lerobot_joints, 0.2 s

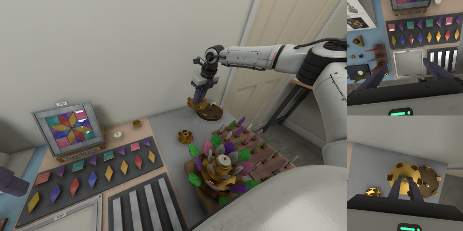R joints 112 54 -120 76 -78 71 17, 580 -407 104, 21 1 -98, 2 -100 -1, 26. L joints 119 64 -93 120 -66 103 -121, 350 269 219, 0 0 -100, 0 -100 0, 128. Torso joints 308. Base. Camera 146 -38 477, 67 -33 -66, -44 -90 0
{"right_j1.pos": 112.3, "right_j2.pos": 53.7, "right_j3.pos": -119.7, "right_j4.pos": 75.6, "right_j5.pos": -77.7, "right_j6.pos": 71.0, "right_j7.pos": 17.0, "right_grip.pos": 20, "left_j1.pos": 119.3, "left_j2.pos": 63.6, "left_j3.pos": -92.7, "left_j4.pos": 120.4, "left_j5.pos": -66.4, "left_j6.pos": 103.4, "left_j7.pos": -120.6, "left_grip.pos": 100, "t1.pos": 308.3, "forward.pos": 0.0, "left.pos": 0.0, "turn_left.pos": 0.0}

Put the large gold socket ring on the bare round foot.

{"right_j1.pos": 113.0, "right_j2.pos": 57.3, "right_j3.pos": -119.1, "right_j4.pos": 71.8, "right_j5.pos": -77.7, "right_j6.pos": 73.2, "right_j7.pos": 12.4, "right_grip.pos": 9, "left_j1.pos": 119.3, "left_j2.pos": 63.6, "left_j3.pos": -92.7, "left_j4.pos": 120.4, "left_j5.pos": -66.4, "left_j6.pos": 103.4, "left_j7.pos": -120.6, "left_grip.pos": 100, "t1.pos": 308.3, "forward.pos": 0.1, "left.pos": 0.1, "turn_left.pos": 0.0}
